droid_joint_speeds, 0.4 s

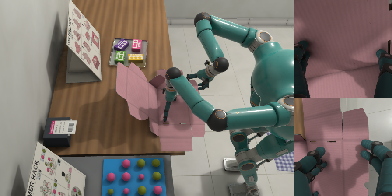R joints 131 48 -82 125 -97 106 108, 451 -90 862, 40 -32 -86, -91 0 -42, 69, tips 0 -44 145, 12 42 146, -12 43 146. L joints 118 40 -70 76 -90 94 132, 585 36 816, 0 0 -100, 35 94 0, 126, tips 0 75 145, 12 -74 146, -12 -74 146. Torso joints 317. Base. Camera 780 1123 2094, -5 -67 -74, -100 4 3

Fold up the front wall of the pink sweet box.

[0.27, -0.48, -0.34, -0.17, 0.20, 0.11, 0.20, 0.45, 0.000, 0.000, 0.000, 0.000, 0.000, 0.000, 0.000, 0.000, 0.000, 0.01, 0.00, 0.00, -0.01, 0.00, 0.00, 0.00, 0.07, 0.000, 0.000, 0.000, 0.000, 0.000, 0.000, 0.000, 0.000, 0.000, -0.002, 0.000, 0.000, 0.000]
